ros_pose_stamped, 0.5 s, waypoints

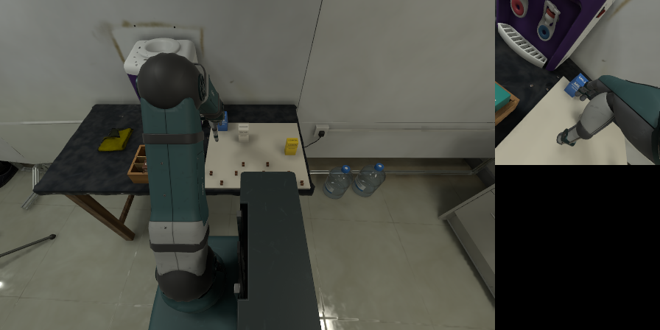R 70 -584 901, -1 0 -100, 0 -100 0, 83, tips 15 -2 124, 24 96 126, 7 95 126. Base. Head -90 52. Camera -60 98 1533, 0 -61 -79, -100 0 0
pose: {position: {x: 0.0705, y: -0.5841, z: 0.9010}, orientation: {x: -1.000, y: 0.000, z: 0.003, w: 0.001}}
gripper: {position: 0.0828}
thumb: {thumb_x: 0.0149, thumb_y: -0.0022, thumb_z: 0.1242}
index: {index_x: 0.0241, index_y: 0.0959, index_z: 0.1257}
middle: {middle_x: 0.0070, middle_y: 0.0953, middle_z: 0.1256}
base: {forward: 0.0000, left: 0.0000, turn_left: 0.000}
head: {pan: -1.570, tilt: 0.909}

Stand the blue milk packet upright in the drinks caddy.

pose: {position: {x: 0.0712, y: -0.7435, z: 0.9022}, orientation: {x: -1.000, y: 0.004, z: -0.002, w: 0.000}}
gripper: {position: 0.0829}
thumb: {thumb_x: 0.0150, thumb_y: -0.0023, thumb_z: 0.1247}
index: {index_x: 0.0241, index_y: 0.0961, index_z: 0.1257}
middle: {middle_x: 0.0069, middle_y: 0.0954, middle_z: 0.1255}
base: {forward: -0.0012, left: 0.0000, turn_left: 0.000}
head: {pan: -1.567, tilt: 0.909}
